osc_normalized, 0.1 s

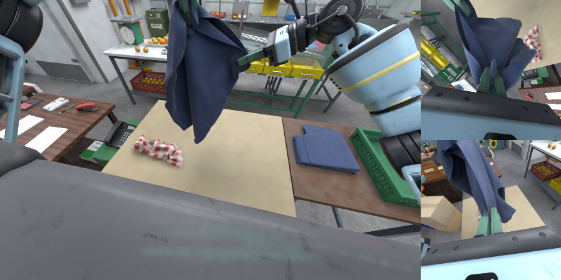R 546 23 471, 10 87 -48, 99 -10 3, 4. L 516 163 571, 42 1 -91, -62 73 -28, 7. Base. Camera 89 17 636, 63 14 -77, 22 -98 0

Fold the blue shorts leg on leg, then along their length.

[-0.014, -0.039, 0.041, -0.067, -0.024, -0.023, 0.90, 0.003, 0.006, -0.006, 0.047, 0.003, -0.092, 0.91, 0.000, 0.000, 0.000]
